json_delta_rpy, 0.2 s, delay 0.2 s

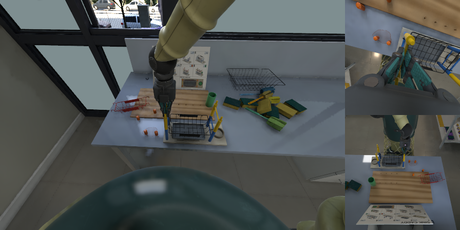R 474 99 187, -1 -1 -100, 11 -99 1, 5. Camera 127 13 575, 64 11 -76, 16 -99 0

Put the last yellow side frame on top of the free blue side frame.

{"arm": {"position": {"x": 0.1, "y": 0.1, "z": 2.4}, "grip": 0.00}}
